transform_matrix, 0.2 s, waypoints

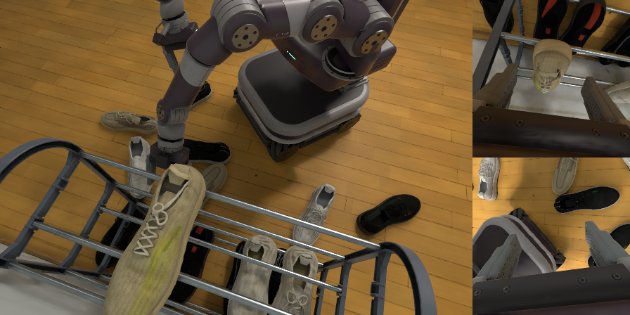R 421 -35 455, -6 36 -93, 81 -53 -25, 94. L 624 213 323, 41 44 -80, -72 70 1, 94. Camera 574 552 1063, -20 -40 -90, -89 45 0
right matrix: 0.586 0.808 -0.059 0.421 0.769 -0.532 0.355 -0.035 0.256 -0.253 -0.933 0.455; gripper: 0.094
left matrix: -0.559 -0.719 0.413 0.624 -0.569 0.695 0.439 0.213 -0.603 0.011 -0.798 0.323; gripper: 0.094

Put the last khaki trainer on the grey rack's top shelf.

right matrix: 0.586 0.808 -0.058 0.421 0.769 -0.532 0.355 -0.035 0.257 -0.253 -0.933 0.456
left matrix: -0.559 -0.718 0.414 0.640 -0.569 0.696 0.438 0.231 -0.603 0.010 -0.798 0.300
